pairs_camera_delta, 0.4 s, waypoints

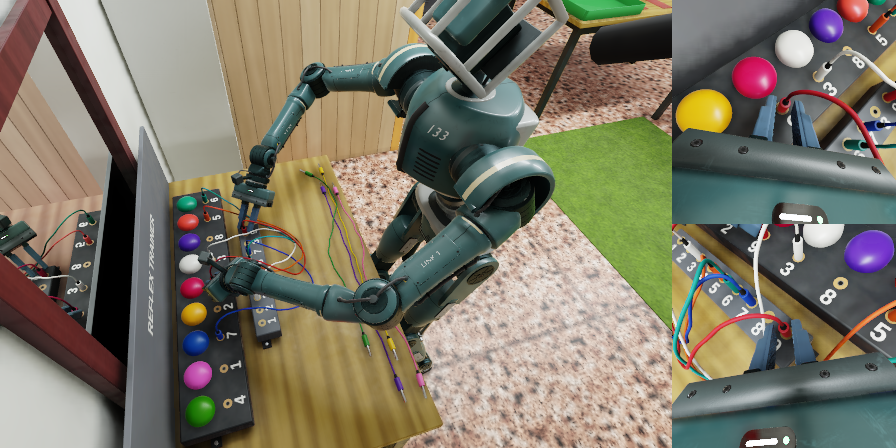R -265 7 1122, -27 96 10, -93 -28 22, 21. L -317 146 1001, -59 13 80, 58 -61 53, 21. Base. Camera 930, 2 -65 -76

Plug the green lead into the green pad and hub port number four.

R: position x=+2 y=-9 z=-1 rotation rx=+0.2 ry=+0.0 rz=+0.2 | L: position x=+7 y=-2 z=-9 rotation rx=+0.1 ry=+0.2 rz=-0.1 | base forward=+0 left=+0 turn_left=+0.0
